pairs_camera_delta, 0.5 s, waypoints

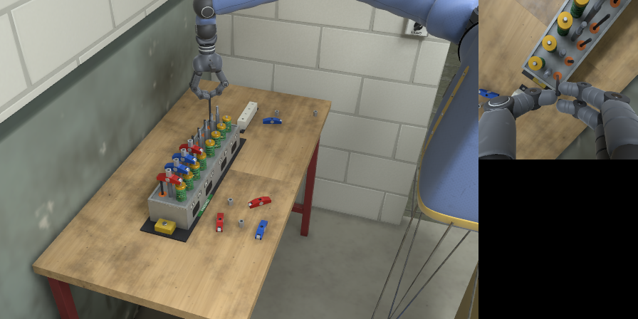R -115 -239 1893, 1 85 53, -97 14 -21, 0, tips 0 -13 158, 15 10 160, -15 8 159. Base. Camera 1162, 0 -80 -60

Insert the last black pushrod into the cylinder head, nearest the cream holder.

position x=+0 y=+34 z=+27 rotation rx=-0.1 ry=+0.1 rz=-0.1 thumb thumb_x=+0 thumb_y=+2 thumb_z=-1 index index_x=+0 index_y=-3 index_z=-2 middle middle_x=+0 middle_y=+0 middle_z=+0 | base forward=+0 left=+0 turn_left=+0.0
